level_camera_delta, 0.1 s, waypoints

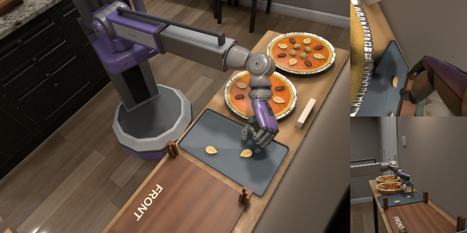R 124 646 343, -56 73 -38, 56 0 -83, 19, tips 15 21 122, 15 74 123, 6 36 86, -8 31 79, -18 33 71. Base. Camera 1543, -14 80 58, 99 17 0

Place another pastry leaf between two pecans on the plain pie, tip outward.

R495512493500509500501t500499500i500500500m500500500r500500499l500500500 B500500500
